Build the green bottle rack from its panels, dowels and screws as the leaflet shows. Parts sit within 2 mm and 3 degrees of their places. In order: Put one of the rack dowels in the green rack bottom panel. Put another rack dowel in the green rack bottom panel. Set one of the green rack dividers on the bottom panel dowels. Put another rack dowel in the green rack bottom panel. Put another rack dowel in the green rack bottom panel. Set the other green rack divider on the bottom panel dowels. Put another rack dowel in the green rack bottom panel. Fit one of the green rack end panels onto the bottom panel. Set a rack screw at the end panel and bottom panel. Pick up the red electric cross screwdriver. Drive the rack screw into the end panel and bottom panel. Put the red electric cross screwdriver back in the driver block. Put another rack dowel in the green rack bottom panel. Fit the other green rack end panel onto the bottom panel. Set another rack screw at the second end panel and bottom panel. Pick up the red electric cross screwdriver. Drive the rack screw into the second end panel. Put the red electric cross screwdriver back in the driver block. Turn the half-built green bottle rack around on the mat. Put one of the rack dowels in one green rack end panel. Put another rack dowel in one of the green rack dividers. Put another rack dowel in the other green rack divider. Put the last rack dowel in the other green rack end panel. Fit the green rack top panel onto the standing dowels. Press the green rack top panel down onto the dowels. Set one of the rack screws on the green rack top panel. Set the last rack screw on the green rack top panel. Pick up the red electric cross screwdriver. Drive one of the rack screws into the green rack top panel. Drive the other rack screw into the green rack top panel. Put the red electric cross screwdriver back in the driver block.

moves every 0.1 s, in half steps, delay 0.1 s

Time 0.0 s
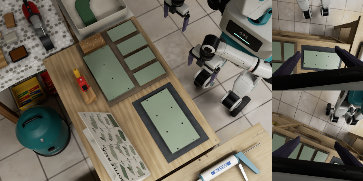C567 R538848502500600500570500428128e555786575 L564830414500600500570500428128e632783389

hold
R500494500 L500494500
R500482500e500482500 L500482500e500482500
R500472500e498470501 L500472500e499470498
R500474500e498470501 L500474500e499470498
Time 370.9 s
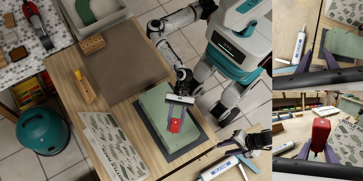C567 R526835343481551416403500523042e507808467 L584848321453588502431461561045e684812340

R446498612500506500500
R446498614500506500500
R444498615502508499500
R444496615502508499500
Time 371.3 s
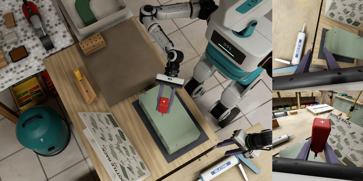C567 R514834368476551417404500528042e499809491 L584848321453588503431461561045e684812340

R446496612500508500500
R448498607500508500500
R454498597500506500500
R463498573500504500500
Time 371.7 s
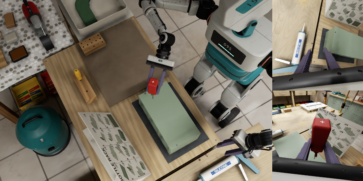C567 R502833392471551419406500533042e500811517 L584848321453588503431461561045e684812340

R477498549500504500500
R488500524
hold
hold
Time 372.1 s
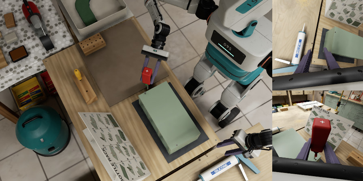C567 R496833403469551420407500536042e503813530 L584848321453588502431461561045e684812340

hold
R493504496
R487508491
R485512490
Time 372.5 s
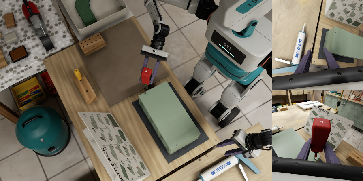C567 R495834403469551420407500536042e503813530 L584848321453588502431462561045e684811340

R489514493
R494512495
R499510498
R500508500
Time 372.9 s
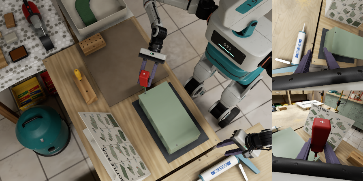C567 R493837401469551420407500536042e503814529 L584848321453588502431462561045e684811340

R501506502
R500508500502500499500
R498512499504500499500
R498516499506500498500
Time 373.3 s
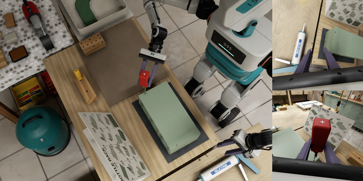C567 R493837401469551420407500536042e503815529 L584848321453588502431462561045e684811340

R498522499
R498524499506500498500
R496530499e498498494
hold
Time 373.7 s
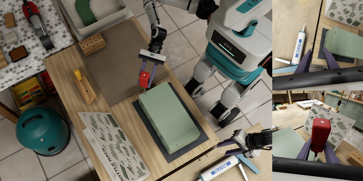C567 R493838400470552420406499535042e502814528 L584848321453588502431462561045e684811340

R496530501
R496530501
hold
hold
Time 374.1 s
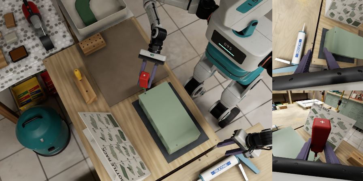C567 R493838400470552420406499535042e502814528 L584848321453588502431461561045e684811340

hold
hold
R496528499
R496528499
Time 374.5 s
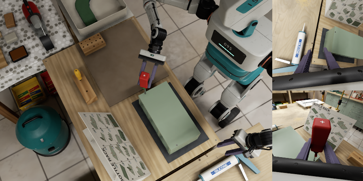C567 R493839400470552420406499535042e502814528 L584848321453588502431462561045e684812340

R496530499
hold
R494530500
R494532500
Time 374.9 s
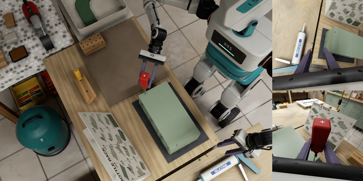C567 R493839400470552420406499535042e502814528 L584847321453588502431461561045e684811340

R494532500505504496500
hold
hold
hold
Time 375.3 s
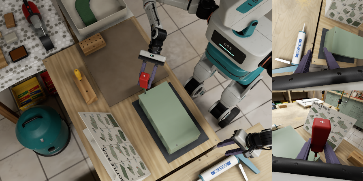C567 R493840400470553421406499535042e502814527 L584848321453588502431461561045e684811340

hold
hold
hold
hold
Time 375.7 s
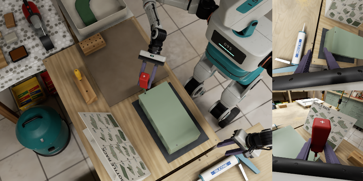C567 R493840400470553421406499535042e502814527 L584848321453588502431461561045e684811340

R496528501
R496528501
R496530501
hold
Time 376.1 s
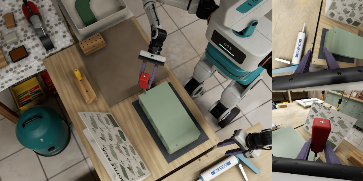C567 R493840400470553421406499535042e502814527 L584847321453588502431461561045e684811340

R494532502
hold
R494532502
R496534501
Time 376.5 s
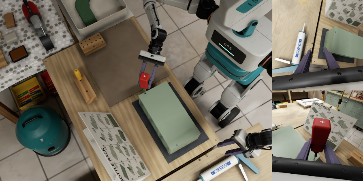C567 R493840400470553421406499535042e502814528 L584847321453588502431461561045e684811340

hold
hold
hold
hold
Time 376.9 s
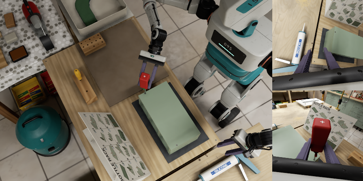C567 R493841400470553421406499535042e502814528 L584848321453588502431461561045e684811340

R494532500
hold
R494532502
hold
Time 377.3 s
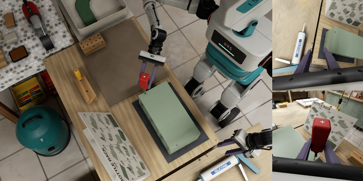C567 R493841400470553421406499535042e502814527 L584847321453588502431461561045e684811340

R494532502
hold
R494534502
hold
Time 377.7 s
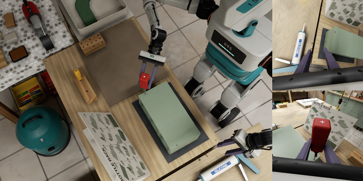C567 R493841400470553420406499535042e502814528 L584847321453588502431461561045e684811340

hold
hold
hold
hold
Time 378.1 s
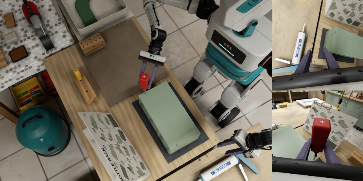C567 R493841400470553420406499534042e502815528 L584847321453588502431461561045e684811340

hold
R496532499
hold
R494534502
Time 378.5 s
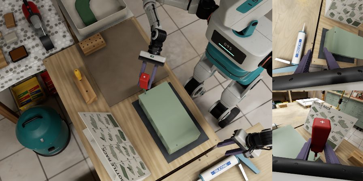C567 R493842400470553421406499535042e502815528 L584847321453588502431461561045e684811340

R494534502
hold
hold
hold
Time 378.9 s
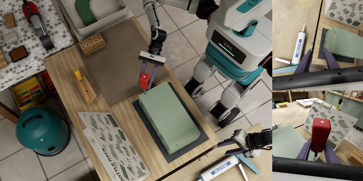C567 R493842400470553420406499534042e502815528 L584847321453588502431461561045e684811340

R494534502
hold
hold
hold
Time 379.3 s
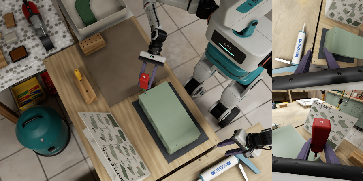C567 R493842400470553420406499534042e502815528 L584847321453588502431461561045e684811340

hold
R494534502
hold
hold
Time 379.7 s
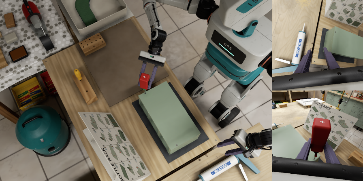C567 R493842400470553420406499534042e502815528 L584847321453588502431461561045e684811340

R494534500
hold
R494536502503504497500
hold
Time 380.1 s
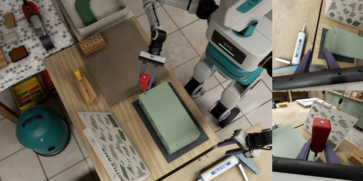C567 R493842400470553420406499534042e502815528 L584847321453588502431461561045e684811340

hold
hold
hold
R494534500
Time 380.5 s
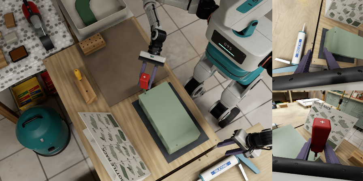C567 R493842400471552420406499534042e502815528 L584847321453588502431461561045e684811340

hold
hold
R494534500
hold
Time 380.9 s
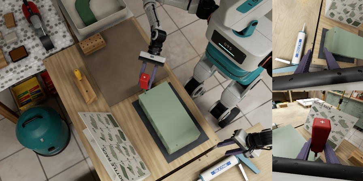C567 R493842400471553420406499534042e502815528 L584847321453588502431461561045e684811340

hold
R494534502
hold
R494536500
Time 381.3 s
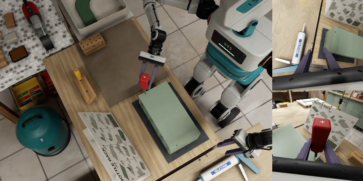C567 R493843400471553420406499534042e502815528 L584847321453588502431461561045e684811340

hold
hold
hold
hold
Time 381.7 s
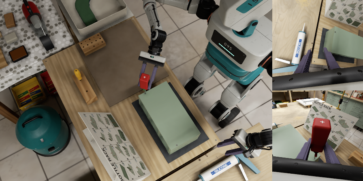C567 R493843400471553420406499534042e502815528 L584847321453588502431461561045e684811340

hold
hold
hold
hold
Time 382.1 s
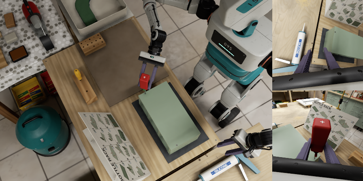C567 R493843400471553420406499534042e502815528 L584847321453588502431461561045e684811340

R494536502
hold
hold
R494536500
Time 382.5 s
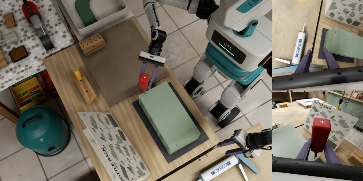C567 R493843400471552420406499534042e502815528 L584847321453588502431461561045e684811340

hold
hold
hold
hold
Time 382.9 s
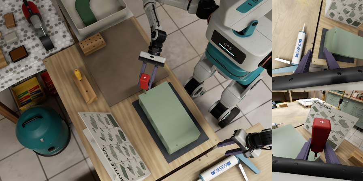C567 R493843400471553420406499534042e502815528 L584847321453588502431461561045e684811340

hold
hold
R494536500
hold
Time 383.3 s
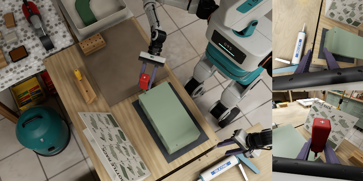C567 R493843400471553420406499534042e502815528 L584847321453588502431461561045e684811340

hold
hold
hold
R494536500
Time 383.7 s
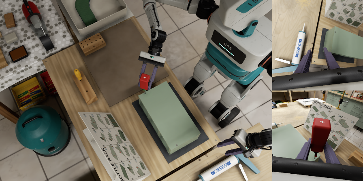C567 R493843400471553420406499534042e502815528 L584847321453588502431461561045e684811340

hold
hold
hold
hold
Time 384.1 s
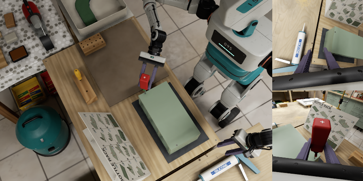C567 R493843400471553420406499534042e502815528 L584847321453588502431461561045e684811340

hold
hold
R494538502
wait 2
R492538500
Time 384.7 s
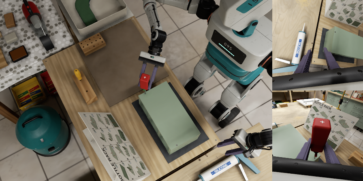C567 R493843400471552420406499534042e502816528 L584847321453588502431461561045e684811340

hold
hold
R494522502501506498500
R495504506498506499500
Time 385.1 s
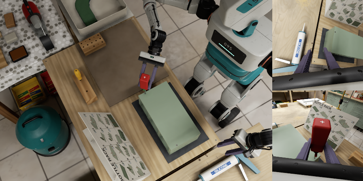C567 R493843400471552420406499533042e502815528 L584847321453588502431461561045e684811340

R495476506
R488454503500504500500
R454460507501512502500
R416490512499520502500
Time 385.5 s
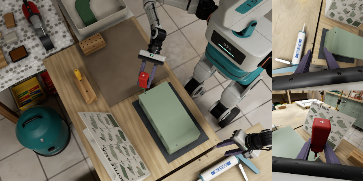C567 R491839401469552420407500536042e503814529 L584848321453588502431462561045e684812340

R388514517498526501500
R377524520498530501500
R377524520498530501500e496502487
R377526520500530500500
